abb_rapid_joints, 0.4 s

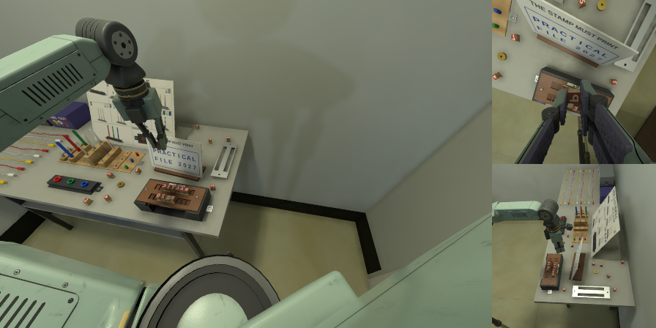R joints -63 113 75 103 65 97 -31, 685 44 1007, 3 0 -100, -25 -97 -1, 15. Torso joints 618. Base. Camera 228 -32 1345, 61 -27 -75, -41 -91 0
MoveAbsJ [-62.5,112.9,74.8,103.2,65.4,97.1,-31.2], vmax, fine, tool0;
g_MoveTo 14.9;
Set_torso [617.6];
Set_base [0.0,0.0,0.0];

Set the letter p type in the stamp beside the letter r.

MoveAbsJ [-65.8,110.3,74.7,118.0,68.8,93.1,-78.1], vmax, fine, tool0;
g_MoveTo 0.2;
Set_base [0.0,-0.1,0.0];
